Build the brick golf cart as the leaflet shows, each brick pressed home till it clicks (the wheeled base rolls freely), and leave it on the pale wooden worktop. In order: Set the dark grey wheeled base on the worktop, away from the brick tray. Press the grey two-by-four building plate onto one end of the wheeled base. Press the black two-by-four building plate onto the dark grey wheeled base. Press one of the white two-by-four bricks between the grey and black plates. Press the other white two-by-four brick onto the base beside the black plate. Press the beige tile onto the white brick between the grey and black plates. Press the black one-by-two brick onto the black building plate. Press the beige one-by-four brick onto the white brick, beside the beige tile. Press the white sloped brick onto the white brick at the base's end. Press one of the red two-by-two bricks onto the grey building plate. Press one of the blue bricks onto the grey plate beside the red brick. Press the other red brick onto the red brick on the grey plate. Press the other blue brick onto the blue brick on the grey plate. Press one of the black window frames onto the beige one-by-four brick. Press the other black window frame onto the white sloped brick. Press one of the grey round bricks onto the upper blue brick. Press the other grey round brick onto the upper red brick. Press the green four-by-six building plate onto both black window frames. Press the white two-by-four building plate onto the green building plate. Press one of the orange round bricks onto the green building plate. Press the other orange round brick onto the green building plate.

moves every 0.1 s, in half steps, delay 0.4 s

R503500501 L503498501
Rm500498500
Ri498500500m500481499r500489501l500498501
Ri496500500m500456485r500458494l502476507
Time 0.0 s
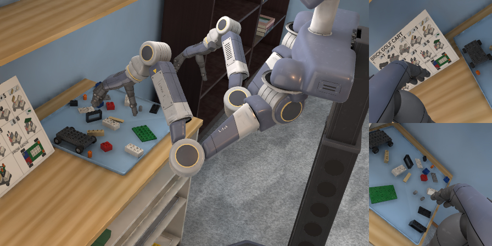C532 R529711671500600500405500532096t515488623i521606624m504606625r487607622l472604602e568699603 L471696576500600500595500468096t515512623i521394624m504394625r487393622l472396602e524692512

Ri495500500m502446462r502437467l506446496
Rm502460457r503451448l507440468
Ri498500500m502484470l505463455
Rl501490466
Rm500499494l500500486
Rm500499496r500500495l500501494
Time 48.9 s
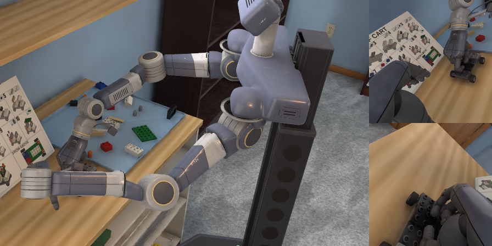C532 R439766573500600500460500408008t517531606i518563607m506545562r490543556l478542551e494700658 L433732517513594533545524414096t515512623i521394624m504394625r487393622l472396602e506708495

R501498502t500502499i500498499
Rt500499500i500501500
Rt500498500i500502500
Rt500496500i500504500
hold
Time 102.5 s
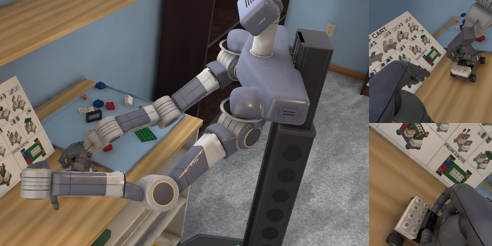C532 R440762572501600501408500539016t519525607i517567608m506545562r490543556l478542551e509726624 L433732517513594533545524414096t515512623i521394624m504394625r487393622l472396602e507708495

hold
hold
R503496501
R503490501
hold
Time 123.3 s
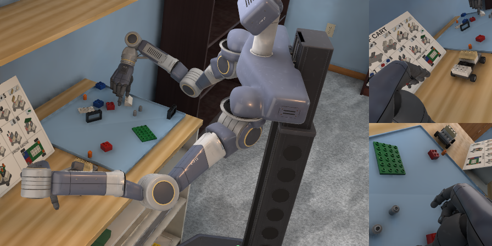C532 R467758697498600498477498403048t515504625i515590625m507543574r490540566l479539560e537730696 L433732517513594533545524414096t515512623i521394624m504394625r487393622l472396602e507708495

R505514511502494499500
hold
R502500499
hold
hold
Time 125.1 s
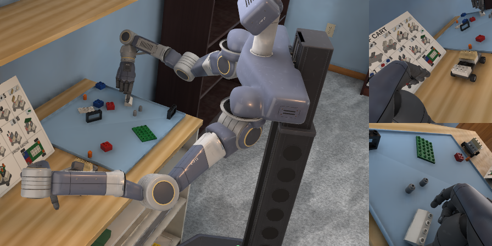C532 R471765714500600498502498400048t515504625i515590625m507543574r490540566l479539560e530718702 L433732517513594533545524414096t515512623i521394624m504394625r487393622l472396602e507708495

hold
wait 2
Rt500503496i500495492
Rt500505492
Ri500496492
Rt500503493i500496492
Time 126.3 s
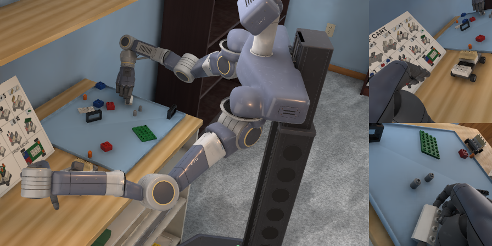C532 R471770714500600498502498400040t515508616i515584615m507543574r490540566l479539560e530719701 L433732517513594533545524414096t515512623i521394624m504394625r487393622l472396602e507708495

Rm500500497r500500497l501500498
Rm500500497r500500497l500500498
Rt500509499m500500497r500500497l500500498
hold
R502496499t500514499i501487498m500500497r499501498l500501498
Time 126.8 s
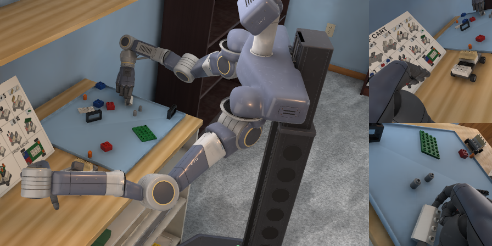C532 R471770714500600498502498400039t515510618i515583618m507543570r490540562l479540556e530719701 L433732517513594533545524414096t515512623i521394624m504394625r487393622l472396602e507708495

R502490499t501518498i501484497
R501480494500502500500i502484497m500501498l500501498e504496507
R500470488500504500500m500501498r500501499
R496468469501512502500l500501499
R490476437499524503500
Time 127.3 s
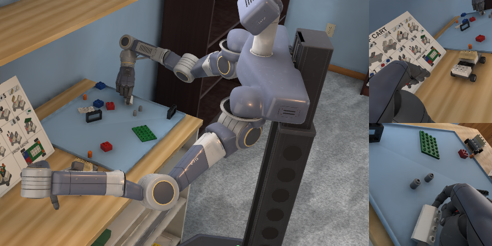C532 R471769714500600498502498400039t515510617i515583617m507543565r490540558l479541553e530719701 L433732517513594533545524414096t515512623i521394624m504394625r487393622l472396602e507708495

R484484417498532501500m500501500r500501499
R481488409498536501500
R481490405499538503500
R481490405499538503500
R481488405499538503500e519542459
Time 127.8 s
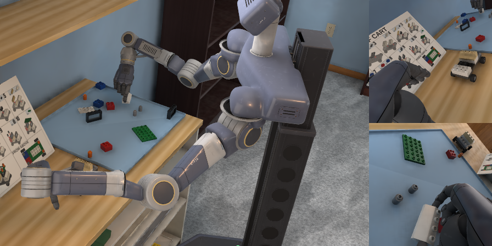C532 R469762704499600499489499401039t515510617i515583617m507544563r490541557l478542551e534724700 L433732517513594533545524414096t515512623i521394624m504394625r487393622l472396602e507708495

R481488405499538503500e517536460
R482488407499538503500
R482488407499538503500
R481490405499538503500
R481490405499538503500
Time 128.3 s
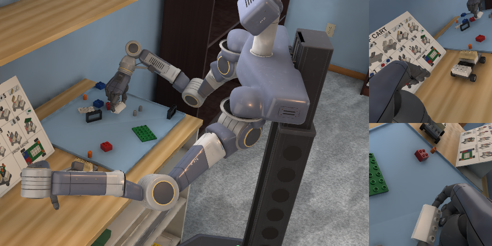C532 R463760677496600500454498411039t515510617i515583617m507545563r490542556l478542551e540739688 L433732517513594533545524414096t515512623i521394624m504394625r487393622l472396602e507708495

R482488407499538503500
R482488407501536502500
R480490408501538502500
R479490406501538502500
R482488407502538503500t502517498i501483496r500501499
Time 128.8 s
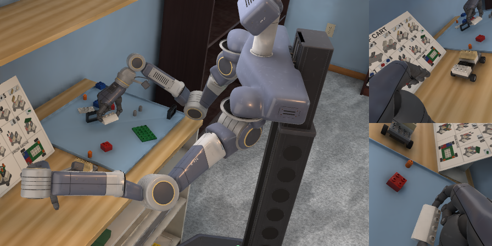C532 R457757651494600502425497434039t515510617i515583617m507545563r490542556l478542551e542747676 L433732517513594533545524414096t515512623i521394624m504394625r487393622l472396602e507708495

R482488407502538503500
R480488408499538503500e441476465
R480490408501538502500
R480488408501538502500
R481488405501538502500
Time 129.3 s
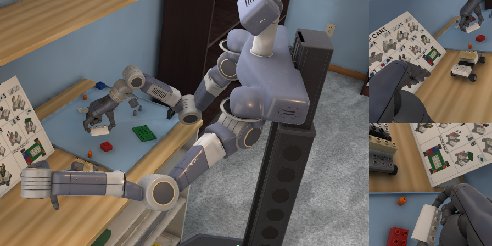C532 R451754625494600506407497464039t515510617i515583616m507545563r490543556l478542551e534747667 L433732517513594533545524414096t515512623i521394624m504394625r487393622l472396602e507708495

R482488407501538502500
R480488408501538502500
R480488408501538502500
R480488408501536502500
R481498412501534502500
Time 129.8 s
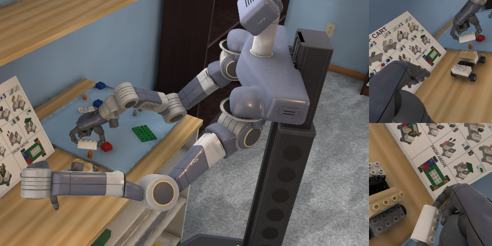C532 R445751598496599510400496500039t515509617i514582616m507545563r490543556l478542551e516738652 L433732517513594533545524414096t515512623i521394624m504394625r487393622l472396602e507708495

R485514422503532501500
R490528442501524502500
R495536470498514501500
R498534494
R501518502
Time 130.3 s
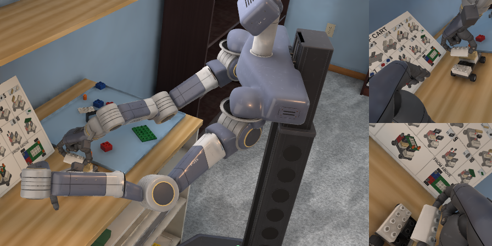C532 R439750573499599513406495534039t515509617i514582616m507545563r490543556l478542551e506722624 L433732517513594533545524414096t515512623i521394624m504394625r487393622l472396602e507708495

hold
hold
hold
R502498503
hold
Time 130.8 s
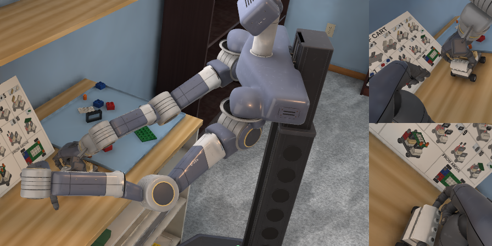C532 R437757566500599513410495543039t515509617i514582616m507545563r490543556l478542551e508716612 L433732517513594533545524414096t515512623i521394624m504394625r487393622l472396602e507708495

hold
hold
hold
R502498503
R503498505t500518498
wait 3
R500500500501500497500
R497500499500502493500
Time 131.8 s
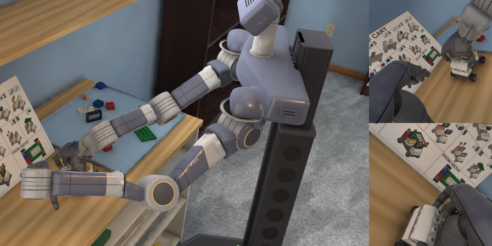C532 R437757567500599513410495543039t515509617i514582616m507545563r490543556l478542551e508716613 L433732517513594533545524414096t515512623i521394624m504394625r487393622l472396602e507708495

R500504500
R502506503
R503506505
R502500503500500500500
hold
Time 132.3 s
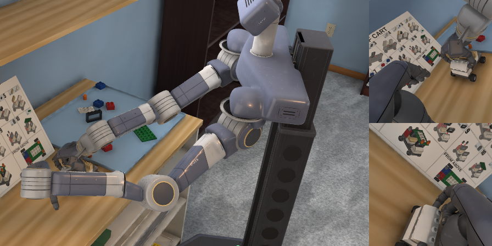C532 R437757566503599513410497543039t514509617i514582616m507545563r490543556l478542551e508714611 L433732517513594533545524414096t515512623i521394624m504394625r487393622l472396602e507708495

hold
hold
hold
R502506503t503528494i504476493r500500501
R502516503t504536491i505468489
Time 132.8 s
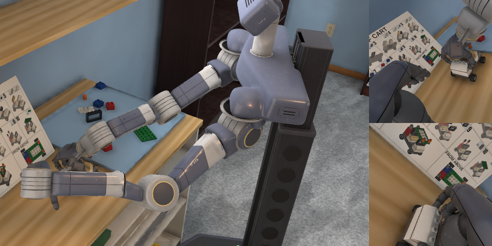C532 R437758566504599513410498543039t514509617i514582616m507545563r490543556l478542551e508714611 L433732517513594533545524414096t515512623i521394624m504394625r487393622l472396602e507708495

R503522505t504537490
R504530507t504537490i506468489r499500500
R504538507i506468488
R504540507t504536491
Rt504535491i504468490
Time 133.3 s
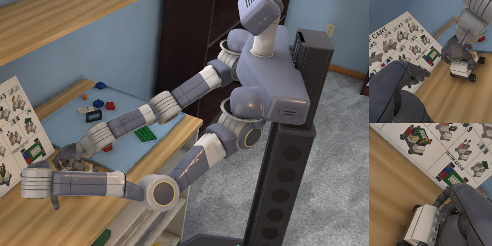C532 R437759566503599513410498543039t514510617i514581615m507545563r490543556l478542551e508714611 L433732517513594533545524414096t515512623i521394624m504394625r487393622l472396602e507708495

R504536509
hold
hold
R505514508
R504502507
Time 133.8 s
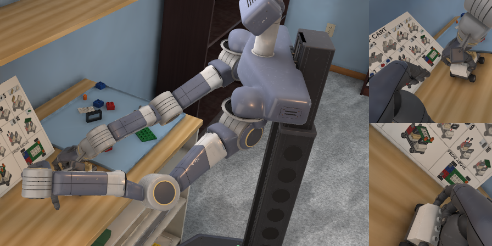C532 R437761566503599512410497543038t513510615i515582614m507545563r489543556l478542551e508715611 L433732517513594533545524414096t515512623i521394624m504394625r487393622l472396602e506708495

R503500505
hold
hold
hold
hold
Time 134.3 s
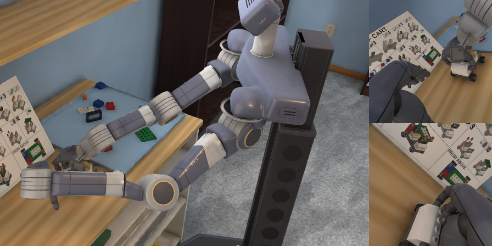C532 R437761566504599513410498544038t513510615i515581615m507545563r489543556l478542551e508715611 L433732517513594533545524414096t515512623i521394624m504394625r487393622l472396602e506708495

hold
Rt502518498i502483497
R502500503t500500499i500499500
Rt500499503i500501503
R503500501t500498504i500502505
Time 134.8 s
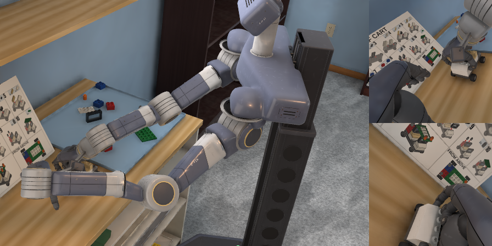C532 R437761566504599513410498543038t513510615i515582615m507545563r489543556l478542551e508715611 L433732517513594533545524414096t515512623i521394624m504394625r487393622l472396602e507708495

R503494501t500499505i500502505
R503486501t500500503i500501503
R502476503t500500502
R502468503t501500501i500501501m500499505r500500502l501498502e491484504
R502464503m500500506r501497504l500499503
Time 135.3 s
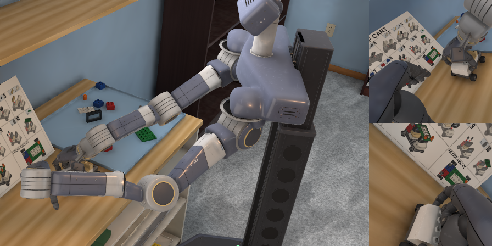C532 R437761566504599513410498544043t513507618i515585619m507545563r489543556l478542551e508715611 L433732517513594533545524414096t515512623i521394624m504394625r487393622l472396602e507708495

R504464502t501499499m500499505l500499502
R503476501t501499499i500501500m500499505r500498503l500500502
Rm500499504
R504498502t501500500m500500504r500500502l501498503
Rr500500502l501498503
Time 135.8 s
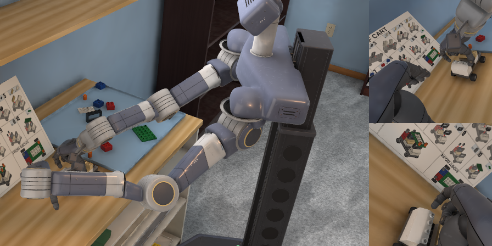C532 R437753567504599513410498544044t514507621i515586622m507545568r490541559l478541554e506713612 L433732517513594533545524414096t515512623i521394624m504394625r487393622l472396602e507708495

Rr500500502l501499504
R502496503t500502498i500496494r500501504
R503484505t501509490i502489486
R506472513498502501500t501512486i501489487
R515478538498508501500t501510489i501491493
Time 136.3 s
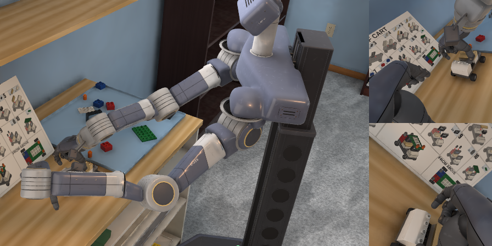C532 R437751566504599513410498543044t515506621i515587622m507544574r490540563l479539557e506712612 L433732517513594533545524414096t515512623i521394624m504394625r487393622l472396602e507708495

R524492566497512502500t501508495i501491499
R529506581495514503500i501495500
R534520588497516502500t500503500i500496500
R535526590497516502500i500498500
R534526588495516503500
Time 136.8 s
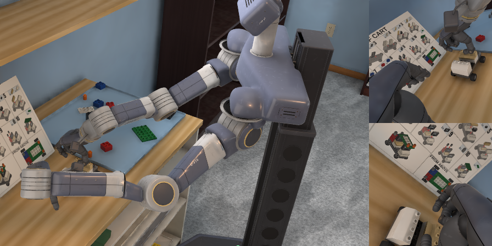C532 R439747572504599512412498547024t516519607i516573608m507544574r490541566l479539559e505714615 L433732517513594533545524414096t515512623i521394624m504394625r487393622l472396602e507708495

R534526588497518502500t501503500
R535526590497518502500t500502499i500497499r500500499e532544560
R535526590498516504500t500507498i501493497m500500498r500500497l500501498
R532526589498516504500t500501499i500499499m499500500r500499500l500501500
R530526583497516502500t500500501i499503501r500500501l500500501
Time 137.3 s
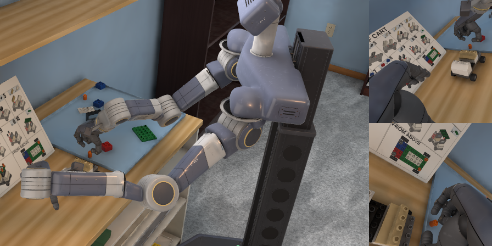C532 R448753596501600506420497560017t516523607i517567608m507544574r490541566l479539559e510731634 L433732517513594533545524414096t515512623i521394624m504394625r487393622l472396602e507708495

R529522574497514502500i499504502m500500502
R523516557499512503500
R515510538499508503500
R508506519
R503502508
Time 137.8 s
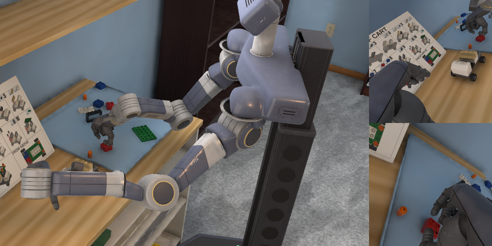C532 R457760620499600502430498572013t517527606i517566607m506544574r490540566l479539559e523744649 L433732517513594533545524414096t515512623i521394624m504394625r487393622l472396602e507708495

hold
hold
R501514502
R501528502499502498500
R503532501
R503528501500500500500
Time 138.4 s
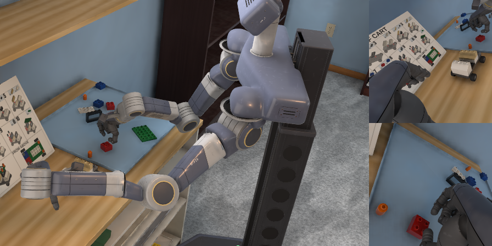C532 R459763627498600502434497575014t517527607i517567608m506544574r490540566l479539560e529748653 L433732517513594533545524414096t515512623i521394624m504394625r487393622l472396602e507708495

R501516502
hold
Rt501500500
hold
Rt501504500i501496500
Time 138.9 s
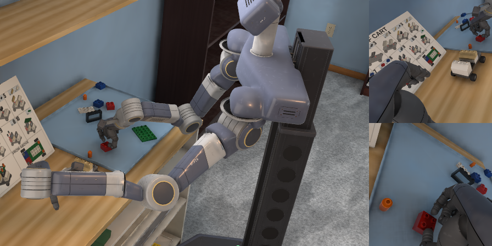C532 R459769626499600502434498575014t517527607i517567608m506544574r490540566l479539560e532749653 L433732517513594533545524414096t515512623i521394624m504394625r487393622l472396602e507708495

Rt501505500i501495500
hold
Rt500499500i500495500
Rt500500499i500498499
Rt500503498i501495498m500500497r500500498l500500498
Rt500508496i501494496r500500497
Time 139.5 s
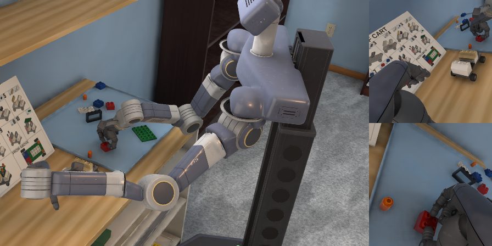C532 R459770626499600502434498575009t518530607i518563608m506544575r490540566l479539560e532749653 L433732517513594533545524414096t515512623i521394624m504394625r487393622l472396602e507708495

Ri501493497m500500497r500500497l501500497
Rt501509496i502491496m500500497r500500497
Rt501507497m500500497r500500497l501501497
Rt501508497m500500497r500500497
Rm500500497r500500497l500500498
Rm500500497r500500497l500500498
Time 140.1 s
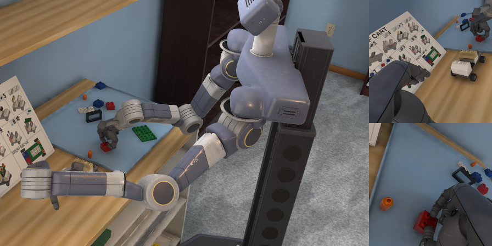C532 R459770626499600502434498575008t517530606i518562608m506544572r490540564l479539558e532749653 L433732517513594533545524414096t515512623i521394624m504394625r487393622l472396602e507708495

Rm500500497l500500498
R501494502
R503486501m500501497r500501498l500501498
R501476497t501507496i501492496
R497472492500496500500t500504497i500494497
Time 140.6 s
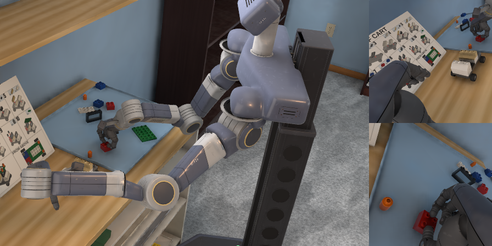C532 R459770627499600502434498575008t518530607i518562608m507544567r490540559l479540554e532749653 L433732517513594533545524414096t515512623i521394624m504394625r487393622l472396602e507708495

R489470472500488500500t500503498i500495498r499502500l500501500e467482498
R480472448500480500500m500500501
R472476432500474500500
R468478423500472500500
R467480421499470503500
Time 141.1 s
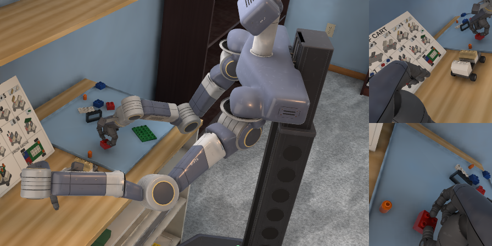C532 R459765626499600502433498575008t518530607i518562608m507545563r491541556l479541551e530748653 L433732517513594533545524414096t515512623i521394624m504394625r487393622l472396602e507708495

R468480423498470501500
R472482428498472501500t500504498i501494497
R476486437498476501500t500505498
R484500458498484501500t500506497i501493496m500500499r500500499
R492512481498490501500t500507496i501492496
